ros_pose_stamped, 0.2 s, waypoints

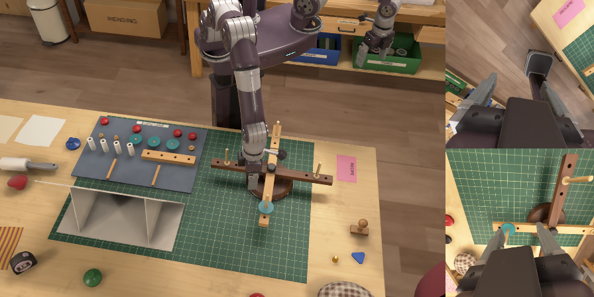R 507 -268 202, 0 0 -100, -93 37 0, 69. L 285 345 313, 0 0 -100, 0 -100 0, 94. Base. Camera 1168 -664 1311, -57 25 -78, 42 91 -1
right_pose: {position: {x: 0.5074, y: -0.2679, z: 0.2019}, orientation: {x: -0.561, y: 0.828, z: 0.001, w: 0.001}}
right_gripper: {position: 0.0691}
left_pose: {position: {x: 0.2854, y: 0.3451, z: 0.3129}, orientation: {x: 1.000, y: 0.000, z: -0.002, w: 0.000}}
left_gripper: {position: 0.0940}
base: {forward: 0.0000, left: 0.0000, turn_left: 0.000}

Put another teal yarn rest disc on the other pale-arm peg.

right_pose: {position: {x: 0.4466, y: -0.2926, z: 0.1991}, orientation: {x: -0.647, y: 0.763, z: 0.006, w: -0.002}}
left_pose: {position: {x: 0.2852, y: 0.3449, z: 0.3130}, orientation: {x: 1.000, y: 0.000, z: -0.001, w: 0.000}}
base: {forward: 0.0002, left: 0.0002, turn_left: 0.000}
